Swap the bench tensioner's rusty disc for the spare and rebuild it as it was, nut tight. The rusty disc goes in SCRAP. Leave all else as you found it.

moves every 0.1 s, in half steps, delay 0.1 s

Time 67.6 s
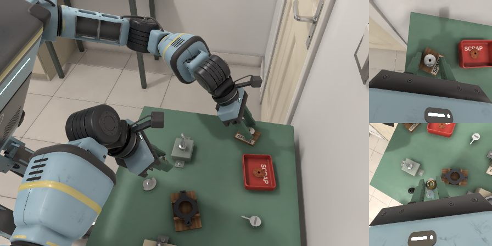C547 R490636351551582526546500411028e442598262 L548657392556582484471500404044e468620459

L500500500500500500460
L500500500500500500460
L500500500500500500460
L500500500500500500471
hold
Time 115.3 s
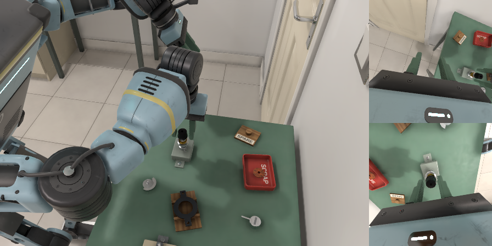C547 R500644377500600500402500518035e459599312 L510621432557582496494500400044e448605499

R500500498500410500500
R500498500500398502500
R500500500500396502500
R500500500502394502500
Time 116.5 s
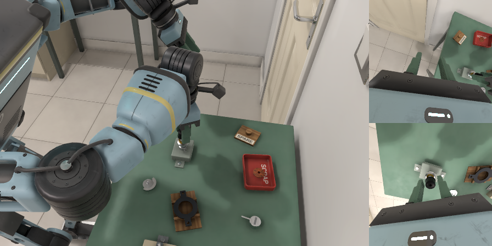C547 R499644377500600500543500410035e459596312 L510621432557582496494500400044e448605499

R500500500500412502500
R500500500500452502500
hold
hold
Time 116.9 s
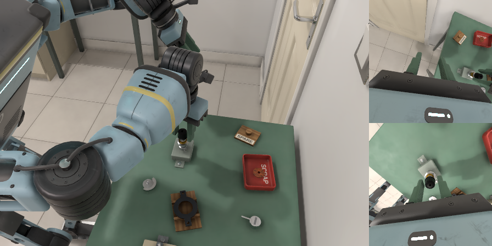C547 R500644377500600500587500450035e459595312 L510621432557582496494500400044e448605499

R500500500500500500465
hold
hold
hold
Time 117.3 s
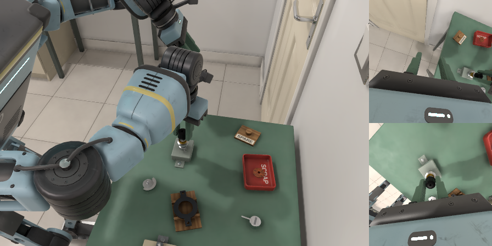C547 R499644377500600500587500451025e459595312 L510621432557582496494500400044e448605499

R502500500500516498500
R502500500500552498500
R502500500500580498500
R502500500500590498500
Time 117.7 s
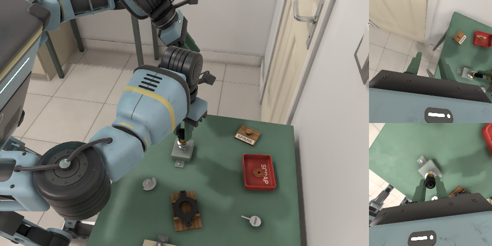C547 R499644377500600500577500436024e459595312 L510621432557582496494500400044e448605499

R502500500500592498500
R500500500500592498500
R500500500498592498500
R500500500498592498500
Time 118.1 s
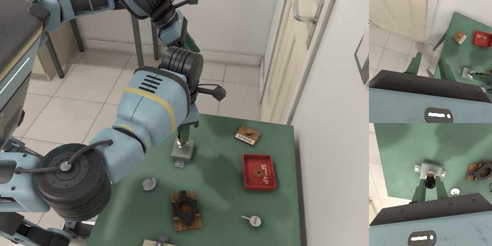C547 R499644377499600500518501402024e459596312 L510621432557582496494500400044e448605499

R500500500498586498500
R500500500498570498500
R500500500498558498500
R500500500498554498500
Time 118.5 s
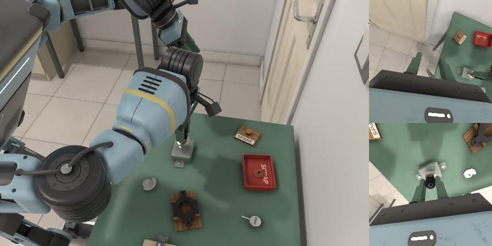C547 R499644377500600501457500410024e459597311 L510621432557582496494500400044e448605499

R500500500498552500500
R500500500498552500500
R500500500498552500500
R500500502498552500500
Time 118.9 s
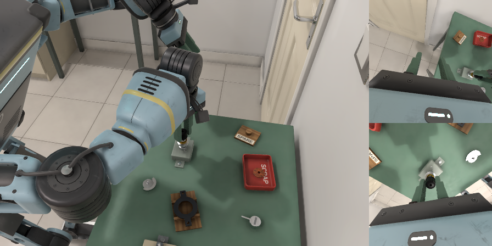C547 R499644377500600500425500434024e459598311 L510621432557582496494500400044e448605499

R500500502498548500500
R500500502498536500500
R500500500500498500500
hold
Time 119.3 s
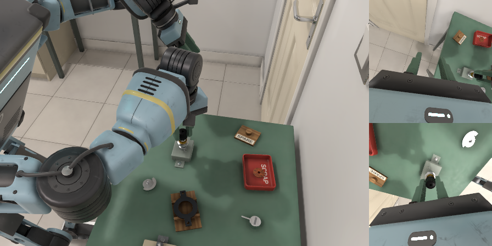C547 R499644377500600500408500461024e459598312 L510621432557582496494500400044e448605499

hold
hold
hold
R500500500500498500520
hold
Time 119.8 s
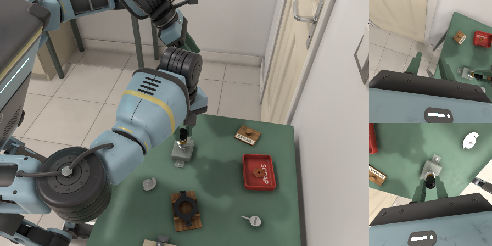C547 R499644377500600500410500457024e459598311 L510621432557582496494500400044e448605499

hold
hold
hold
R500490500
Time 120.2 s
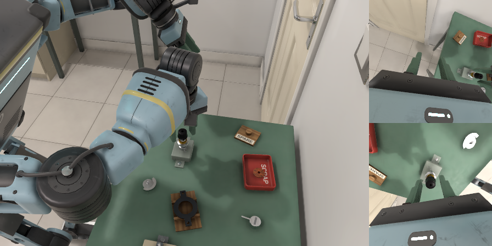C547 R499644377500600500410500456044e459598311 L510621432557582496494500400044e448605499

R500474500
R499454496500496500500
R498438490502492498500
R495448475504484491500
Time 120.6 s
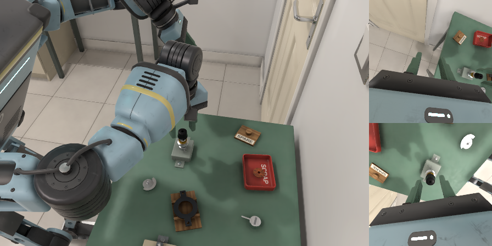C547 R499638377500600500411500455044e459595311 L510621432557582496494500400044e448605499

R488472460505472487500
R484484440504460481500
R480488422503448473500
R477488409498440468500
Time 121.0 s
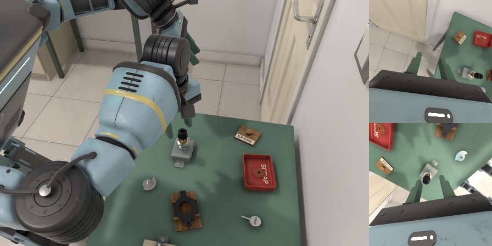C547 R497630368510599505422511438044e458592298 L510621432557582496494500400044e448605499

R474486403491438465500
R472486402485438464500
R472486402480438463500
R475484405474442462500
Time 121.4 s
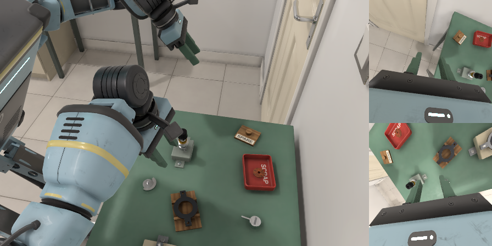C547 R491627347533594509464521409044e448593271 L510621432557582496494500400044e448605499

R475486409470448465500
R479488429472460473500
R486492452480474482500
R495496475488486490500
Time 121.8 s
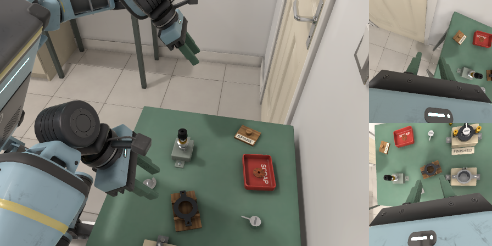C547 R486624328554584508505506400044e432592252 L510621432557582496494500400044e448605499

hold
hold
hold
hold
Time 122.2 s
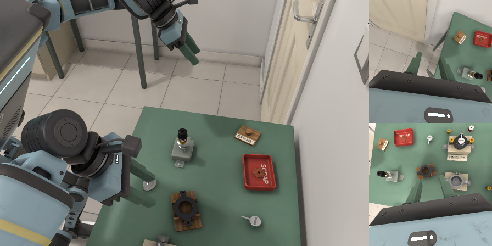C547 R485624325557582507511500401044e429592249 L510621432557582496494500400044e448605499

hold
hold
hold
hold
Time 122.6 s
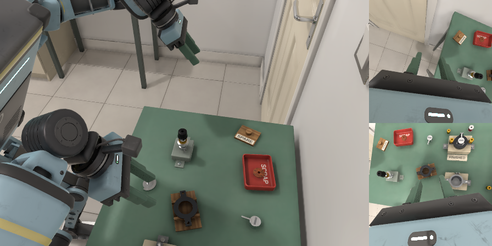C547 R485624325557582507511500401044e429592249 L510621432557582496494500400044e448605499

hold
hold
hold
hold
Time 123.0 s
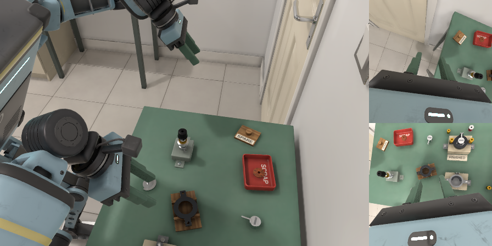C547 R485624325557582507511500401044e429592249 L510621432557582496494500400044e448605499

done
